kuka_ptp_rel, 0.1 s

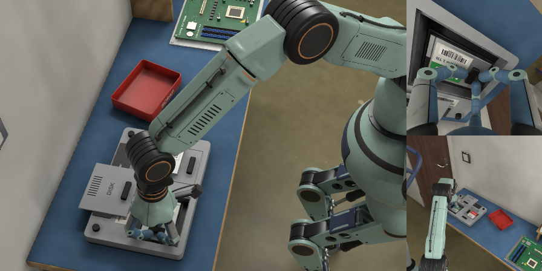R joints -43 44 76 -2 50 -50, 422 435 20, -1 10 -99, -6 99 10, 19, tips 0 -21 132, 12 11 131, -11 11 131. Torso joints 243. Base. Camera 182 904 1052, 17 -58 -80, -96 -27 0

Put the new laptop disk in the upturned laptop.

GRIP(31.0)
SET_index({index_x -0.3, index_y -1.0, index_z 1.3})
SET_middle({middle_x -0.7, middle_y -1.0, middle_z 1.3})
